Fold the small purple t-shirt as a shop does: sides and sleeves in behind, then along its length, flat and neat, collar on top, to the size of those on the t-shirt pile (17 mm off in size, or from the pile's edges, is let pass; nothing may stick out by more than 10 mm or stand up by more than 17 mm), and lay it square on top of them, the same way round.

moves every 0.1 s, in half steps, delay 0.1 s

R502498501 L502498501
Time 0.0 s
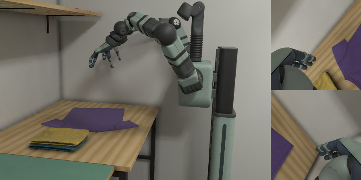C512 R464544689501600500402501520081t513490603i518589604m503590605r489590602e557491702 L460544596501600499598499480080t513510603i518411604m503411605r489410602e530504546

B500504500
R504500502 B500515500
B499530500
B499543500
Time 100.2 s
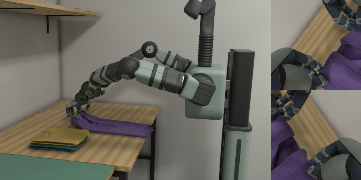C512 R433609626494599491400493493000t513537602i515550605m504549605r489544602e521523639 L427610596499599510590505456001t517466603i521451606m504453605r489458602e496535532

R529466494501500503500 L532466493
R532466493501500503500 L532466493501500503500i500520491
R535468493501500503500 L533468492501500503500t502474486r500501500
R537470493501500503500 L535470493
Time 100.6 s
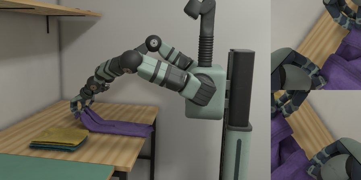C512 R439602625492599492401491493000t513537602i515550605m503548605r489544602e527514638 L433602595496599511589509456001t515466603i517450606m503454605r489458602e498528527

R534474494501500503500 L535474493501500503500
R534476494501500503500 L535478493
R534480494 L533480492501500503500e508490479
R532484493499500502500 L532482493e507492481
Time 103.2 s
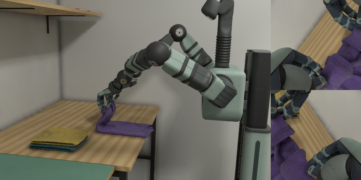C512 R478594616488599493401487493000t513537602i515550605m503548605r489544602e565504630 L471594586492599512589513456001t516466603i519451606m503453605r489459602e531521513

B458502500
B471501500
B486501500
hold
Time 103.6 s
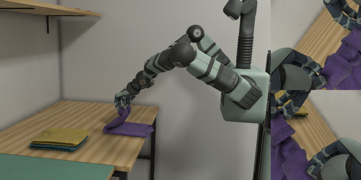C512 R494594612488599493401487493000t513537602i515550605m503548605r489544602e577504627 L488594583492599512589513456001t516466603i519451606m503453605r489459602e544522510

hold
hold
hold
hold
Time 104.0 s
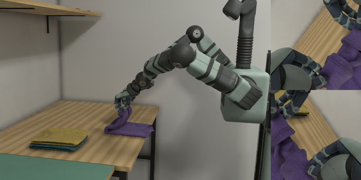C512 R492595612488599493401488493000t513537602i515550605m503548605r489544602e577504627 L486595583492599512589512456001t516466603i519451606m503453605r489459602e543522510

hold
hold
hold
hold
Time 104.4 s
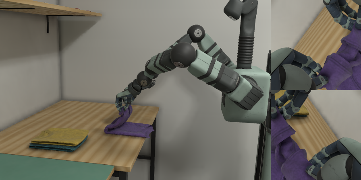C512 R493594612488599493401487493000t513537602i515550605m503548605r489544602e577504627 L487594583492599512589512456001t516466603i519451606m503453605r489459602e544522510

hold
R510502498501500503500 L510502498501500503500
R514508498502500505500 L515508496502500505500
R520512496501500507500 L520512496501500507500
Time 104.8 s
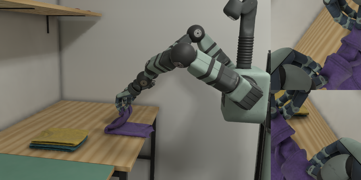C512 R494595612486599493401486493000t513537602i515550605m503548605r489544602e578503626 L488595582490599513589514456001t516466603i519451606m503453605r489459602e544522509

R521514497501500507500 L520514496501500507500
R521516497500500509500 L521516497502500510500
R522520495502500510500 L522520495502500510500
R522522495502500510500 L522522495502500510500
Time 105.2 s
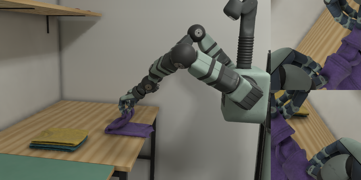C512 R498598611481598493402480493000t513537602i515550605m503548605r489544602e578503625 L492598582485598514588520456001t516466603i519450606m503453605r489459602e544523507

R522522495502500510500 L522522495502500510500
R522524495502500510500 L521524497502500510500
R520524496502500510500 L520526496502500510500
R517526497502500510500 L519526498502500510500
